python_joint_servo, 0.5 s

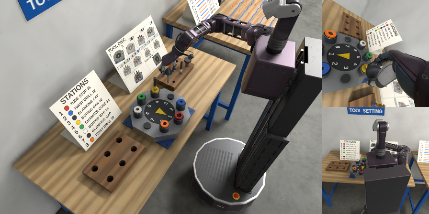R joints 69 40 -73 113 57 -68 34, 496 -37 1019, -1 0 -100, 78 62 -1, 37, tips 13 13 104, 20 63 105, 5 63 105, -8 36 48, -18 35 43. Torso joints 736. Base. Camera 220 920 1997, 19 -58 -79, -95 -32 1
arm.servo_j([1.209, 0.693, -1.279, 1.968, 0.992, -1.180, 0.591])
arm.gripper.move(0.037)
arm.move_thumb(0.013, 0.013, 0.104)
arm.move_index(0.020, 0.063, 0.105)
arm.move_middle(0.005, 0.063, 0.105)
arm.move_ring(-0.008, 0.036, 0.048)
arm.move_little(-0.018, 0.035, 0.043)
torso.move(0.736)
base.move(0.000, 0.000, 0.000)

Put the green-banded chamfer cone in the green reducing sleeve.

arm.servo_j([1.281, 0.328, -1.311, 1.510, 0.927, -1.166, 0.613])
arm.gripper.move(0.022)
arm.move_thumb(0.015, 0.034, 0.100)
arm.move_index(0.019, 0.052, 0.103)
arm.move_middle(0.005, 0.053, 0.102)
arm.move_ring(-0.008, 0.035, 0.048)
